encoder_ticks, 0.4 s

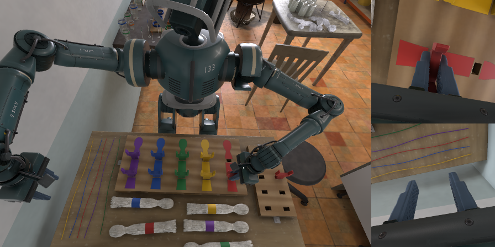R joints -42 137 30 72 -51 82 -82, 515 -405 221, -1 0 -100, 100 1 -1, 46. L joints 77 60 -88 116 -88 69 -36, 400 184 33, 0 -33 -94, -100 -1 1, 12. Torso joints 402. Base. Camera 650 -20 771, -56 0 -83, -3 100 2
1571,3607,2389,2873,1464,2982,1115,46,2928,2734,1044,3366,1047,2829,1636,12,402,0,0,2048

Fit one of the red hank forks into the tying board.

1570,3607,2389,2872,1464,2982,1115,46,2919,2733,1040,3362,1038,2820,1633,0,401,0,0,2048
